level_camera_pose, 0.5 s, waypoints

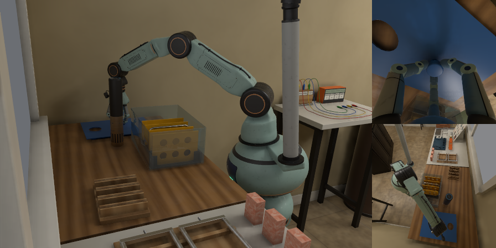R -301 514 1473, 0 100 0, 91 0 41, 28, tips 0 -21 145, 20 11 146, -20 11 146. Base. Camera 553, 1 33 94, 100 -4 0
R425628618500600500591500541028t500500500i500500500m500500500 B500500500

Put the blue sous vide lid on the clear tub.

R425621618500600499591500541013t500526484i466481474m533482476
